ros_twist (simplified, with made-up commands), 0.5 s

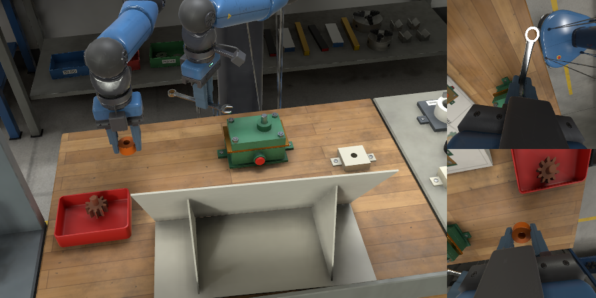R 574 -270 107, 0 0 -100, 11 -99 0, 37. L 440 -103 113, 0 0 -100, -88 47 0, 13. Base. Camera 1353 -45 839, -72 -1 -70, 2 100 -4

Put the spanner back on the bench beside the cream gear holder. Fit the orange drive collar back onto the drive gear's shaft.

right_twist: {linear: {x: 0.000, y: 0.000, z: 0.000}, angular: {x: 0.00, y: 0.00, z: 0.00}}
right_gripper: {position: 0.027}
left_twist: {linear: {x: 0.045, y: 0.124, z: 0.022}, angular: {x: -0.01, y: 0.00, z: 1.66}}
left_gripper: {position: 0.000}
cmd_vel: {linear: {x: 0.000, y: 0.000}, angular: {z: 0.000}}
